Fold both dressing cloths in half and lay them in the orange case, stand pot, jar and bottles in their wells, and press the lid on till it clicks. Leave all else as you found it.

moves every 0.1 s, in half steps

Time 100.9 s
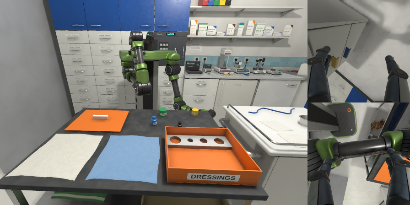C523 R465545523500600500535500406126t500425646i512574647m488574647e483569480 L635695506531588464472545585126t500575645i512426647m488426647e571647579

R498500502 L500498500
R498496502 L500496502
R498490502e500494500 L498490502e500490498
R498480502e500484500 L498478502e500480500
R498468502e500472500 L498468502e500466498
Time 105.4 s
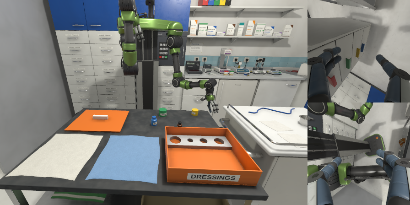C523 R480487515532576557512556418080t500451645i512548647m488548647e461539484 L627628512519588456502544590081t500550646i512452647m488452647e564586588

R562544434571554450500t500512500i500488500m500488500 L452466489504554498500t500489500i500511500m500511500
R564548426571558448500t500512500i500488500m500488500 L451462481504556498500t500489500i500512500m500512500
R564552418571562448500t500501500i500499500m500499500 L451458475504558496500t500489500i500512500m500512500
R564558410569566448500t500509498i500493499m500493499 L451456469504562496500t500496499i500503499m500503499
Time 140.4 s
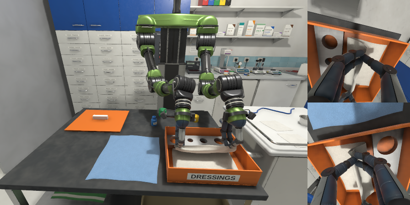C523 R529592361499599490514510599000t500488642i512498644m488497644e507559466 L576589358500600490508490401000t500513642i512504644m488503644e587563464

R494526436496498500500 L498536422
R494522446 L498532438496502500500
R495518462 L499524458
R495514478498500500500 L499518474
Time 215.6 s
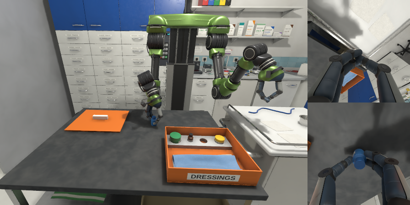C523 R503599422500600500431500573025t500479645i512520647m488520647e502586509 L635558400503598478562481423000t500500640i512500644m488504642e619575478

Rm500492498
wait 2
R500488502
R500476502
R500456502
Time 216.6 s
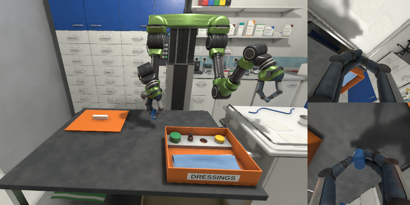C523 R503586422500600500431500572025t500479645i512520647m488520647e501584502 L635558400503598478562481424000t500500640i512500644m488504642e619575478

R541436471500478500500
R571456452500466500500
R594472433500454500500
R612486421500446500500
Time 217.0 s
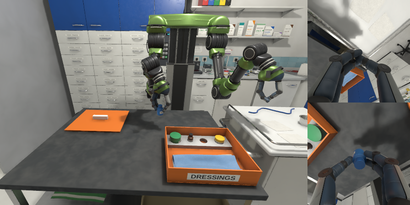C523 R513578415499600500419499559025t500479645i512520647m488520647e503579489 L635558400503598478562481424000t500500640i512500644m488504642e619575478

R622492415500442500500i500493497
R626496412500440500500t500510497i500492497m500490497
R626498410500438500500t500511497i500491497
R624498412498438500500t500512496m500489496
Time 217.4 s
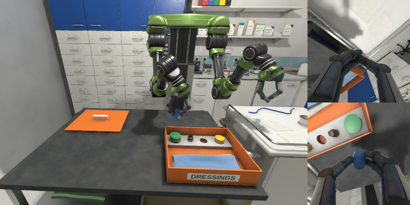C523 R534577400498600501404498528024t500479645i512520646m488520647e511570475 L635558400503598478562481424000t500500640i512500644m488504642e619575478

R622500415498440500500
R610502423498446500500i500491497
R596508433498454498500
R573518450498464498500
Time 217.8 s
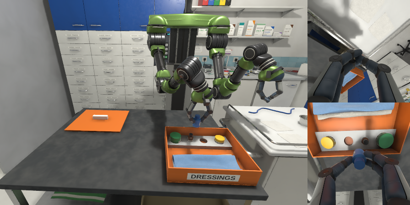C523 R554578386498600500400498495024t500479645i512520646m488520646e521557462 L635558400503598478562481424000t500500640i512500644m488504642e619575478

R549528465500474498500
R527540479500484500500
R512546492
R504544498
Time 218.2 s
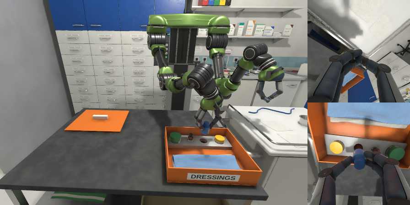C523 R561584381498600501402498483024t500479645i512520646m488520646e524552458 L635558400503598478562481424000t500500640i512500644m488504642e619575478

R500536502
R498520502
hold
R498502502
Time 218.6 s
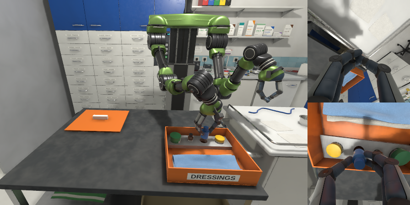C523 R561589381498600500402498483024t500479645i512520646m488520646e524554459 L635558400503598478562481424000t500500640i512500644m488504642e619575478

hold
hold
hold
R498500502
R498506502498500500500
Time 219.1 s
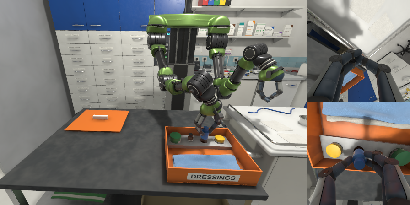C523 R561589381498600500402498483024t500479645i512520646m488520646e524554459 L635558400503598478562481424000t500500640i512500644m488504642e619575478

R498512502
R500518502
R500522502
R500526502
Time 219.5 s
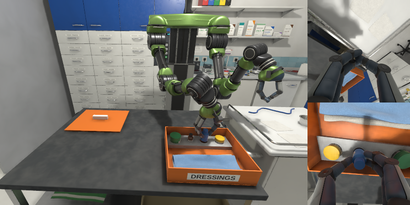C523 R561592380498600499402498483024t500479645i512520646m488520646e524555460 L635558400503598478562481424000t500500640i512500644m488504642e619575478

R498526504
R498526504
R498520502
R500514502
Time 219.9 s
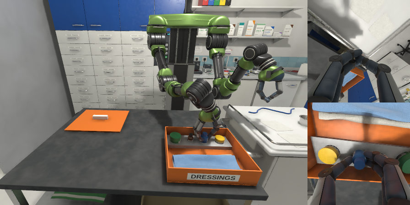C523 R561597381498600499402498483024t500479645i512520646m488520646e524556461 L635558400503598478562481423000t500500640i512500644m488504642e619575478

hold
hold
R498500502
hold
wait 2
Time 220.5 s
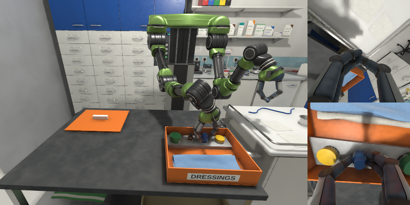C523 R561598381498600499402498483024t500479645i512520646m488520646e524556461 L635558400503598478562481424000t500500640i512500644m488504642e619575478

Rt500506498i500495498m500495498
R500496502t500499500i500499500m500499500
Rt500498500i500501500m500501500
R500494502t500498500i500503500m500503500
R498490504t500497500i500504500m500504500
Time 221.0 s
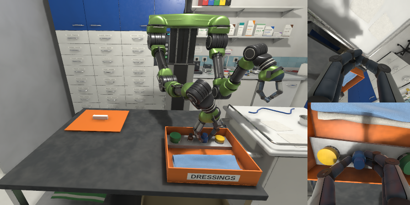C523 R561598380498600499402498483029t500476645i512522646m488522647e524556461 L635558400503598478562481423000t500500640i512500644m488504642e619575478

R498484504
R498470502m500503500
R498458502i500501500
R498442502i500501500
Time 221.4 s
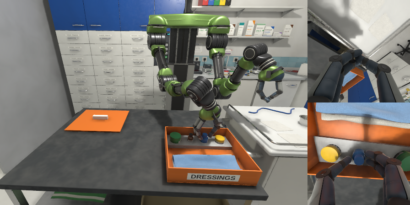C523 R561593381498600499402498483034t500474645i512525646m488525647e524555460 L635558400503598478562481424000t500500640i512500644m488504642e619575478

R498438502
R500442502i500501500
R500456502
R500474502
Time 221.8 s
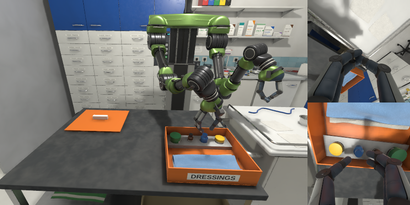C523 R561584381498600499402498483035t500474645i512525646m488526647e524553458 L635558400503598478562481424000t500500640i512500644m488504642e619575478

hold
R498496504
hold
hold
hold
